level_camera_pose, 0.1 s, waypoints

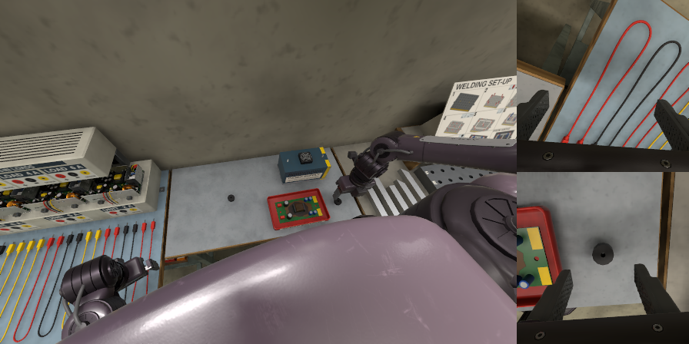R 335 668 314, 0 100 0, 98 0 17, 64. L -357 617 26, -18 98 4, -83 -13 -55, 110. Base. Camera 750, 0 85 53, 100 0 0
R584667328500600500598500517064 L411654256482598504417487445110 B500500500

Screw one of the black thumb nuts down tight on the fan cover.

R584669328500600500598500517064 B499500500
